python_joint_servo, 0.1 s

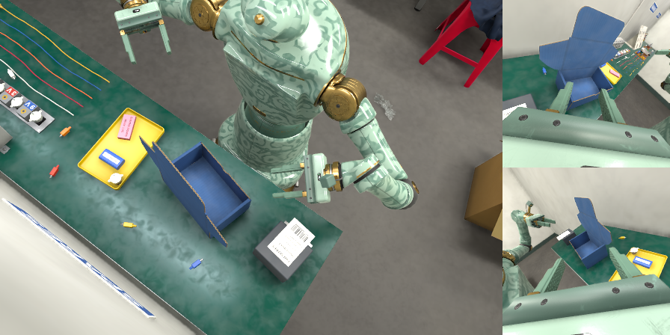R joints 40 67 30 141 -88 79 -10, 412 -219 279, 51 80 -31, 81 -57 -13, 83. L joints 46 64 16 133 -100 87 -14, 474 243 237, 53 -73 -43, -73 -65 20, 49. Torso joints 137. Base. Camera 808 323 1078, -36 -17 -92, -60 79 9
right.servo_j([0.704, 1.162, 0.527, 2.465, -1.528, 1.383, -0.182])
right.gripper.move(0.083)
left.servo_j([0.807, 1.117, 0.271, 2.324, -1.748, 1.516, -0.241])
left.gripper.move(0.049)
torso.move(0.137)
base.move(0.000, 0.000, 0.000)

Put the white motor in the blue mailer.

right.servo_j([0.700, 1.176, 0.478, 2.448, -1.586, 1.321, -0.014])
right.gripper.move(0.077)
left.servo_j([0.839, 1.012, 0.189, 2.220, -1.713, 1.435, -0.316])
left.gripper.move(0.030)
